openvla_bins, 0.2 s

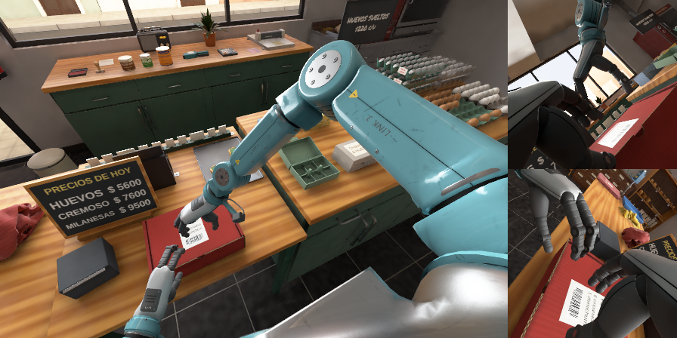R -153 174 593, -2 69 73, -98 14 -16, 64, tips 15 8 124, 21 87 126, 4 87 125. L -196 251 543, 5 -5 100, -4 100 6, 51, tips 15 -14 124, 21 -80 125, 4 -80 125. Base. Head -26 46. Camera 687, 0 -70 -72

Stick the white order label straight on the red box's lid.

153 108 124 127 140 145 183 128 128 128 128 128 128 128 128 128 101 124 109 119 121 120 145 128 128 128 128 128 128 128 128 128 128 128 128 128 128
